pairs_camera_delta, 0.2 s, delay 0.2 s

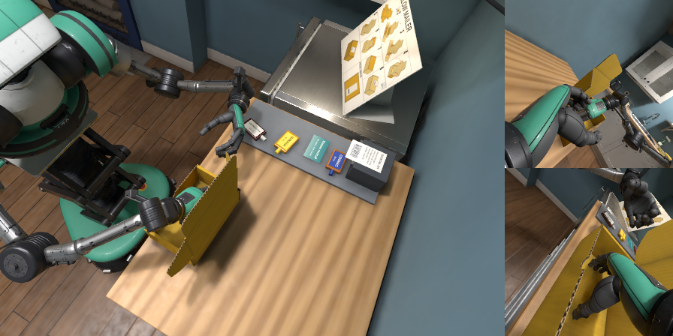R -169 126 900, 7 53 84, 51 -74 43, 93, tips 14 -7 124, 21 100 125, 4 100 125, -13 101 121, -28 99 105. L -112 -77 848, -78 56 -28, -63 -69 35, 59, tips 15 -10 124, 21 -83 125, 4 -84 126, -13 -85 122, -27 -87 109. Base. Camera 1724, 6 -48 -87

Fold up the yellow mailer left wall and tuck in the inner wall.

R: position x=-2 y=+9 z=+13 rotation rx=+0.5 ry=-0.6 rz=+0.4 grip=-15 thumb thumb_x=+6 thumb_y=+5 thumb_z=+1 index index_x=+2 index_y=+1 index_z=+0 middle middle_x=+0 middle_y=+0 middle_z=+0 ring ring_x=+0 ring_y=+0 ring_z=+0 little little_x=+0 little_y=+1 little_z=-1 | L: position x=+5 y=-8 z=+5 rotation rx=+0.0 ry=+0.0 rz=+0.3 grip=-1 thumb thumb_x=+0 thumb_y=+1 thumb_z=+0 index index_x=+0 index_y=+0 index_z=+0 ring ring_x=+0 ring_y=+0 ring_z=+0 little little_x=+0 little_y=+0 little_z=+0
